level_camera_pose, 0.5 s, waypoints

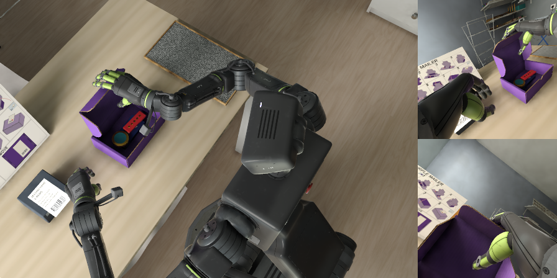R -263 1313 763, -66 69 29, -61 -72 31, 91, tips 15 -7 125, 21 100 126, 4 99 126, -13 100 121, -28 99 105. L -289 1355 486, 13 91 39, 60 25 -76, 21, tips 15 -29 124, 22 -65 125, 4 -65 125, -13 -65 122, -27 -68 109. Base. Camera 2306, 4 91 42, 100 -4 0
R434828441434569529439428531091t500500500i500500500m500500500r500500500l500500500 L428839372513591539560525424021t500500500i500500500m500500500r500500500l500500500 B500500500

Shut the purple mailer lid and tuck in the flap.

R431833440434569529439428532092 L428839371512591539560525424022i499501500l500501500
